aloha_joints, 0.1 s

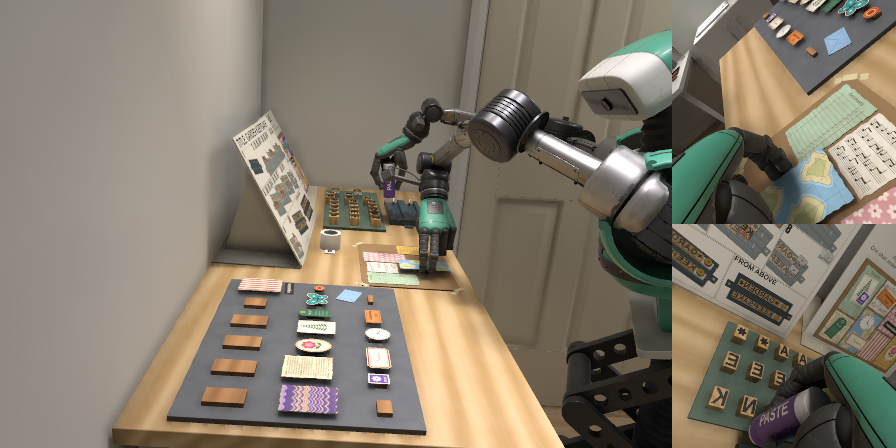R joints 112 55 -89 78 -96 66 -164, 667 -319 111, -8 0 -100, 99 13 -8, 24, tips 15 26 124, 23 65 125, 6 64 124, -10 43 56, -22 42 51. L joints 129 -15 -130 65 131 -102 172, 481 -24 21, -2 1 -100, 37 -93 -2, 57, tips 15 -10 125, 24 -82 125, 6 -82 125, -10 -41 64, -22 -39 57. Torso joints 155. Base. Camera 221 1129 440, 36 -89 -28, -92 -39 6
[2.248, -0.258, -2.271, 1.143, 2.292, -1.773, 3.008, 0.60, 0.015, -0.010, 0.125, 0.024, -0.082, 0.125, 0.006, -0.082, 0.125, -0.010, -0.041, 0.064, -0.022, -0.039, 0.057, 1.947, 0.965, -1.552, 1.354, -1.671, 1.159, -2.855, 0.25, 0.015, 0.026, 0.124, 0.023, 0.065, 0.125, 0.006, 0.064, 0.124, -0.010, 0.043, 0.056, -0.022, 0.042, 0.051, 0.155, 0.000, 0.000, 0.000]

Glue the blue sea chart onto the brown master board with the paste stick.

[2.238, -0.259, -2.275, 1.142, 2.286, -1.764, 3.010, 0.57, 0.015, -0.011, 0.125, 0.024, -0.082, 0.125, 0.006, -0.082, 0.125, -0.010, -0.041, 0.064, -0.021, -0.039, 0.057, 1.945, 0.963, -1.552, 1.352, -1.671, 1.158, -2.857, 0.09, 0.016, 0.041, 0.120, 0.023, 0.055, 0.122, 0.006, 0.059, 0.123, -0.010, 0.042, 0.056, -0.022, 0.042, 0.051, 0.155, 0.000, 0.000, 0.000]
